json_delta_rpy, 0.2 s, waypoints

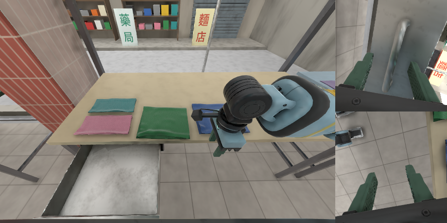R 384 -161 961, 0 0 -100, 100 -1 0, 46. L 157 254 709, 95 3 -31, 31 0 95, 56. Base. Head 0 45. Camera 194 0 1316, 71 0 -71, 0 -100 0

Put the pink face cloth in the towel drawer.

{"right": {"position": {"x": -0.2, "y": 0.0, "z": 0.1}}, "left": {"position": {"x": -15.2, "y": 11.0, "z": 23.4}, "rotation": {"roll": 0.0, "pitch": -3.0, "yaw": 0.0}}, "head": {"pan": -0.1, "tilt": 0.0}}
